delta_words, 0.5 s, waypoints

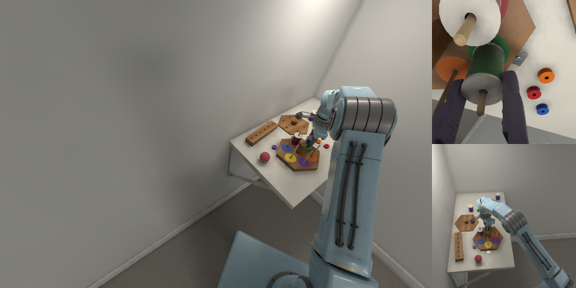R 453 569 539, 0 100 1, 27 -1 96, 36. Base. Camera 655, 0 76 65, 100 0 0

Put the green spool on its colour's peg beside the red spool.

R down 9 tipaway 0 open 15 B500500500
